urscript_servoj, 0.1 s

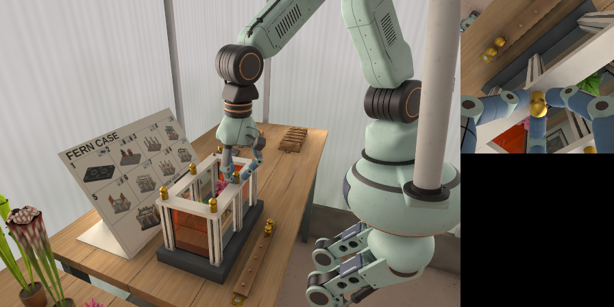R joints -50 21 102 -11 51 36, 310 368 194, 3 0 -100, 94 35 3, 20, tips 0 -18 145, 16 9 145, -16 10 145. Torso joints 250. Base. Camera 99 879 504, 37 -83 -42, -92 -40 -2
servoj([-0.8737, 0.3629, 1.7764, -0.1876, 0.8871, 0.6295])
rq_move(218)
set_thumb([0.000, -0.018, 0.145])
set_index([0.016, 0.009, 0.145])
set_middle([-0.016, 0.010, 0.145])
set_torso([0.250])
set_base([0.000, 0.000, 0.0000])

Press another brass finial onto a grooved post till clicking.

rq_move(205)
set_thumb([0.000, -0.021, 0.146])
set_index([0.019, 0.011, 0.146])
set_middle([-0.019, 0.011, 0.146])
